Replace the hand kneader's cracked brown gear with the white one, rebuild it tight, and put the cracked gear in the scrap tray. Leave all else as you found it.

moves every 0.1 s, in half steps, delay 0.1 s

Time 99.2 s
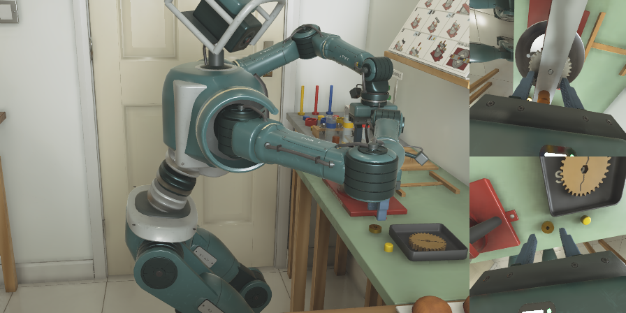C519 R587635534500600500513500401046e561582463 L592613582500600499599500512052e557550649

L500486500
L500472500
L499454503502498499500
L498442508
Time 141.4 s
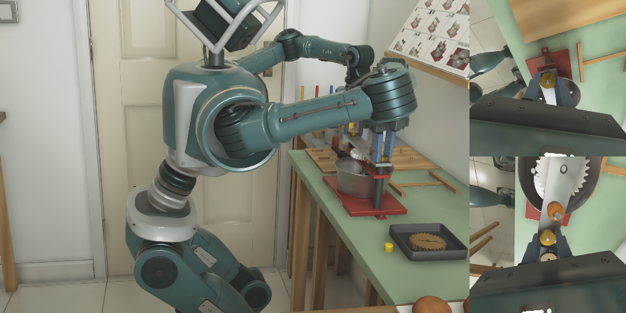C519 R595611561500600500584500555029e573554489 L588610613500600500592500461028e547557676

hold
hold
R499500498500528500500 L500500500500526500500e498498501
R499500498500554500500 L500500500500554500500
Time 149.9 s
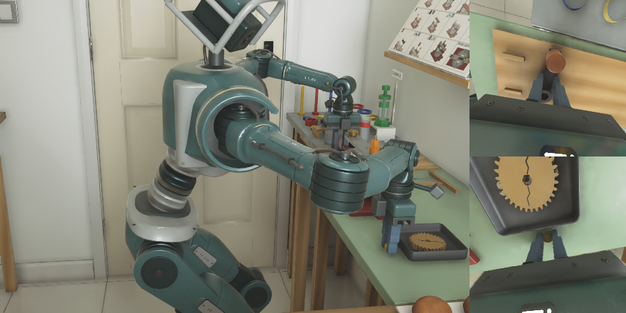C519 R589646513500600500513500401018e546582451 L591641670500600500599500512019e523576700

L500426488
L498412471
L496408450497500499500e513460487
L496414431
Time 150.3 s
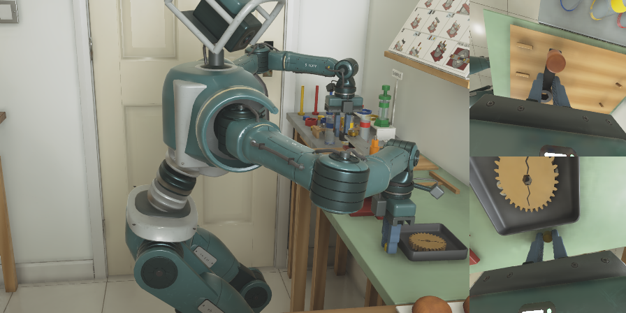C519 R589645513500600500513500401018e546582451 L591625666500600500599500512019e523571700

L494420421496500500500
L493424419
R500498500 L493426419496500500500
R500488500 L494430413
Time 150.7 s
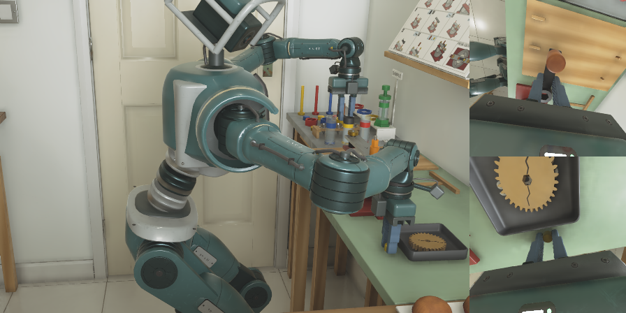C519 R589645513500600500513500401018e546582451 L590607649500600497599500512019e528563695

R500474500 L496438408496498500500
R502452499e497482499 L498452401494498499500e539464454
R503432501e500476500 L500468396494500499500e540466448
R508412502 L503482389494500499500
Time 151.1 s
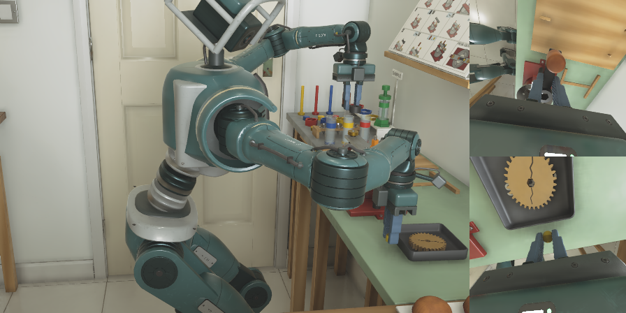C519 R590637512500600500513500401018e546580451 L589595628501600494599500513019e536555686

R514400503 L507494389494500499500
R517394504 L507500389494500499500
R517396508 L505500390494500499500
R519400519 L503498394494500499500
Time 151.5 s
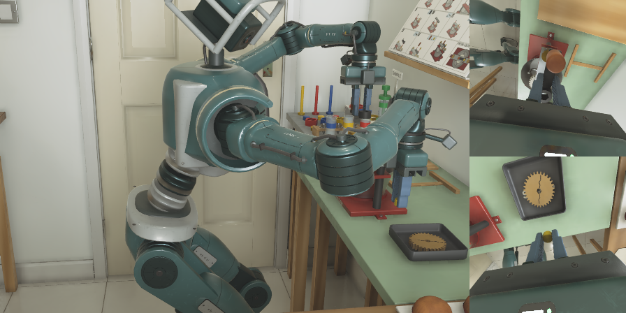C519 R593616513500600500513500401018e548574453 L590594604501600491599500513019e547551673

R519404530e538456533 L505500400494500499500e530488428
R517416537 L504508421
R513430539 L503516446497500499500
R511454531 L502526473
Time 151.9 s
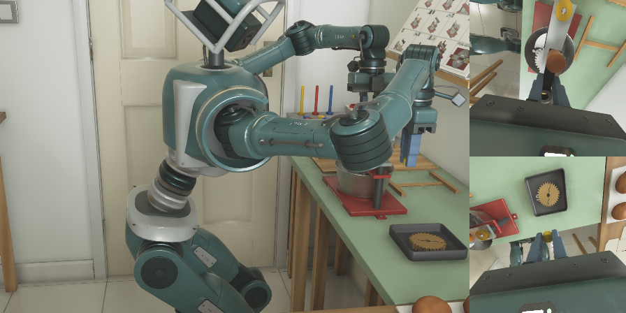C519 R596596520500600500513500401018e555566459 L591595584501599488599500513019e554549657

R507472519e511476517 L501530490
R503488508 L500524500
L501514502
hold
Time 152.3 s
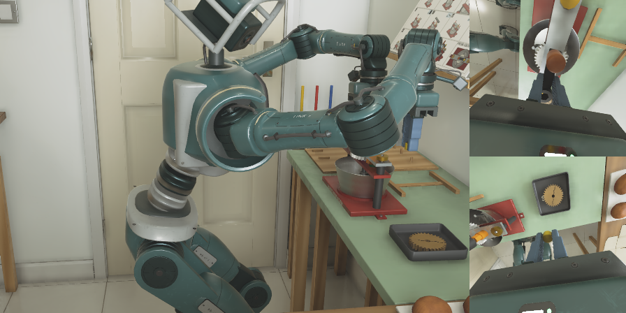C519 R597590523500600499513499401018e559561464 L591600582502599487599500513019e556551656

hold
hold
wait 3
L500504500500498500500
L500508500
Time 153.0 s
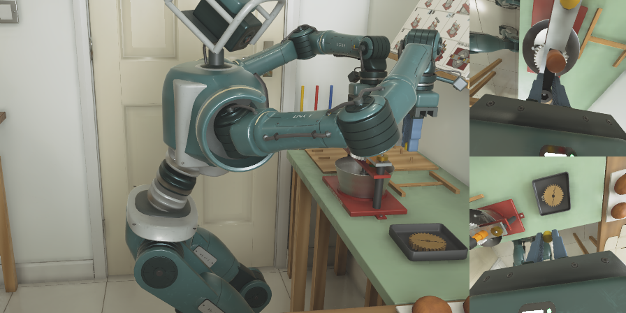C519 R597591523500600500513500401018e559561464 L591601582502599487599500513019e556552656

L500508500
L500506500
L501504497
L501504494500500500500
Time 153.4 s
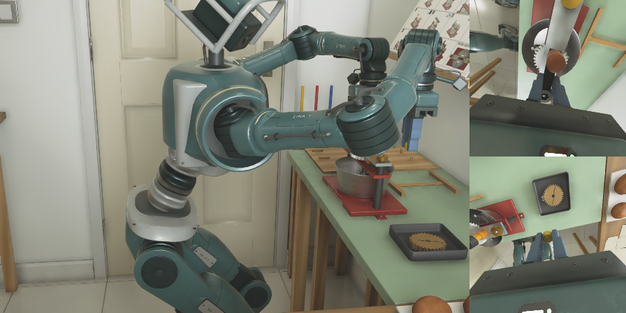C519 R597591523500600500513500401018e559561464 L591602582502599487599500514019e556552656

L500504493
L500504493
L500504496506500501500
L499500498508500502500
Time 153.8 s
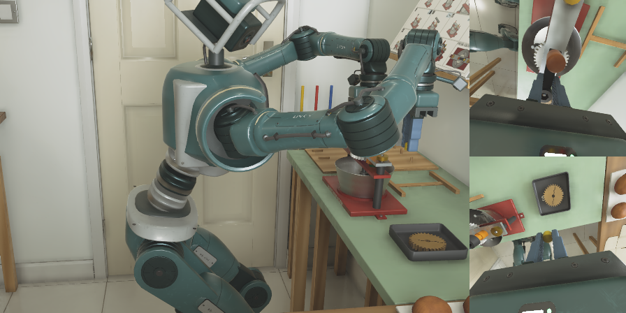C519 R597591523500600500513500401018e559561464 L591602581502599488599500514019e556552655

L500502500508500502500
L500502500506500501500
hold
L500500500502500499500
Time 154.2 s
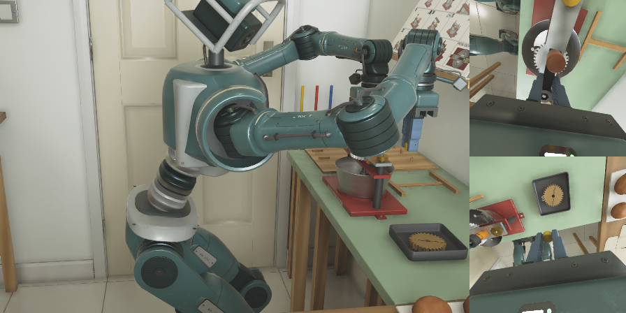C519 R598591523500600500513500401018e559561464 L591603581501600493599500514019e557552652

hold
hold
L498502501
L499506503503500501500
L501508502
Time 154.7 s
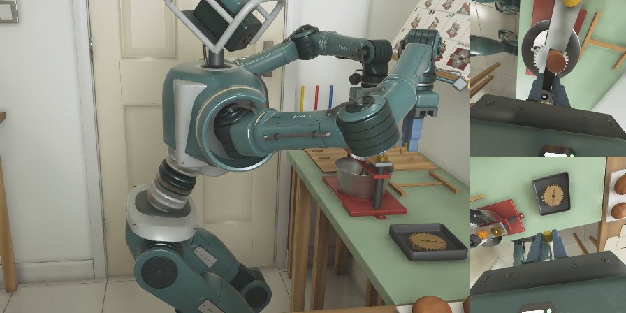C519 R598591523500600500513500401018e559561464 L591603581501600493599500514019e557551652

L500510500
L500512500
L500510500
L500506500497500499500
